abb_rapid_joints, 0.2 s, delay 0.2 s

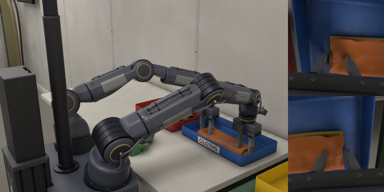R joints 6 65 13 47 -34 71 12, 658 -220 831, 0 0 -100, 1 -100 0, 44. L joints -19 78 -5 33 -15 75 23, 655 8 829, 0 0 -100, 1 -100 0, 44. Torso joints 482. Base. Camera -370 -1057 1504, 51 80 -33, 84 -55 -2
T_ROB_R: MoveAbsJ [5.8,65.2,13.2,47.3,-34.3,71.5,11.7], vmax, fine, tool0;
T_ROB_R: g_MoveTo 43.6;
T_ROB_L: MoveAbsJ [-19.0,78.3,-4.8,33.2,-14.7,75.1,22.7], vmax, fine, tool0;
T_ROB_L: g_MoveTo 44.2;
Set_torso [481.7];
Set_base [0.0,0.0,0.0];

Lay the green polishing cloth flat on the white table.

T_ROB_R: MoveAbsJ [6.0,64.6,13.2,47.4,-34.1,71.8,11.2], vmax, fine, tool0;
T_ROB_L: MoveAbsJ [-18.9,77.2,-4.9,34.3,-14.7,75.1,22.5], vmax, fine, tool0;
